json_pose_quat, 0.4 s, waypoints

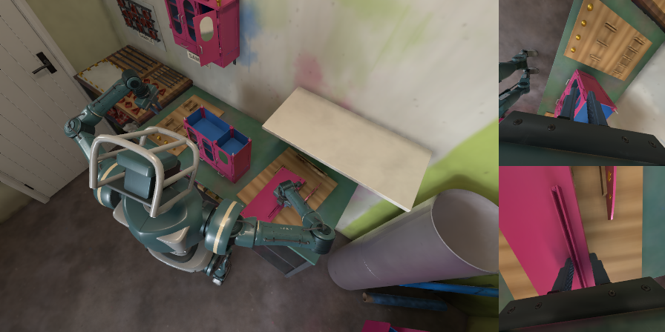R 368 -379 82, 8 -5 -100, -35 -94 2, 31. L 466 340 390, 21 -11 -97, 98 -4 21, 20. Base. Camera -138 -344 1234, 48 16 -86, 36 -93 3
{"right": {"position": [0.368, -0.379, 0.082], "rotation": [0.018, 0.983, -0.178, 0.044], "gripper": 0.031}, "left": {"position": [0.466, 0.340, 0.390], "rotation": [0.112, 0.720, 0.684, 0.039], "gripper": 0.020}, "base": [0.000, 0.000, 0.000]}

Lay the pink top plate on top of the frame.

{"right": {"position": [0.376, -0.339, 0.158], "rotation": [0.240, 0.953, -0.183, 0.006], "gripper": 0.000}}
